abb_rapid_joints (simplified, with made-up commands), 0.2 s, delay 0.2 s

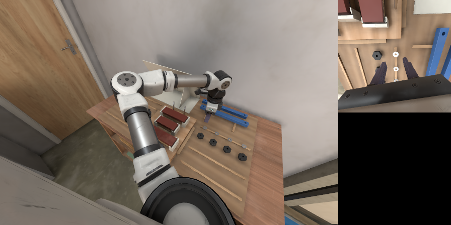R joints -50 107 92 109 74 83 36, 707 -42 123, -1 0 -100, 100 -6 -1, 44. Torso joints 618. Base. Camera 246 26 590, 66 22 -72, 32 -95 0
MoveAbsJ [-50.0,107.1,92.0,109.0,74.1,83.0,35.6], v10, fine, tool0;
g_MoveTo 44.5;
Set_torso [617.6];
Set_base [0.0,0.0,0.0];

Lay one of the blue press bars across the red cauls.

MoveAbsJ [-31.0,104.4,95.4,90.9,75.6,84.6,41.1], v400, fine, tool0;
Set_base [0.0,0.1,0.0];
